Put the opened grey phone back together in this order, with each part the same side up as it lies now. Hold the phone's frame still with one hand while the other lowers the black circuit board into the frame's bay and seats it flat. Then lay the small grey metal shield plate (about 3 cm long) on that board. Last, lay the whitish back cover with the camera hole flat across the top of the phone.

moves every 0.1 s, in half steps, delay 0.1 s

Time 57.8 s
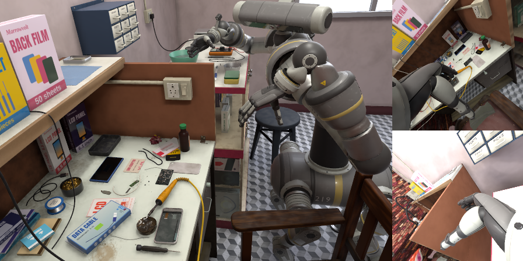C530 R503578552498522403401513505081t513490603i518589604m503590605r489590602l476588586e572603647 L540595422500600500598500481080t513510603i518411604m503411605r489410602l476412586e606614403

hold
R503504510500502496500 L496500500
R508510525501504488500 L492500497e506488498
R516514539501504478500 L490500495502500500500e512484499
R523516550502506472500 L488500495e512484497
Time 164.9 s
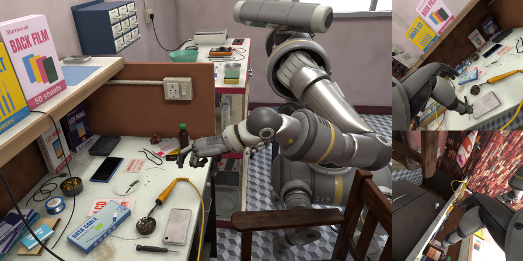C530 R540649475405531503497500400056t512493604i513585605m505537562r492534555l482533550e613663562 L496611395466594504593534489072t512503604i520418605m505419605r492467555l482467550e603608399

done
